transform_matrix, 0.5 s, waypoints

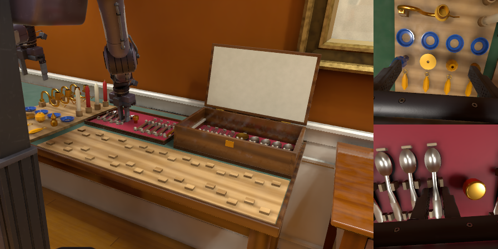R 479 40 20, 12 0 -99, 0 -100 0, 20. L 295 363 205, 14 5 -99, 3 -100 -5, 110. Base. Camera -552 -771 495, 84 41 -36, 45 -89 5
right matrix: 0.993 0.004 0.121 0.479 0.004 -1.000 -0.001 0.040 0.121 0.001 -0.993 0.020; gripper: 0.020
left matrix: 0.989 0.030 0.142 0.295 0.023 -0.998 0.050 0.363 0.144 -0.046 -0.989 0.205; gripper: 0.110
base: 0.000 0.000 0.000

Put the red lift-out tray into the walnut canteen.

right matrix: 0.993 0.004 0.121 0.479 0.004 -1.000 -0.001 0.039 0.121 0.001 -0.993 0.020
left matrix: 0.989 0.030 0.142 0.295 0.023 -0.998 0.052 0.363 0.144 -0.048 -0.988 0.205
base: 0.000 -0.001 0.000
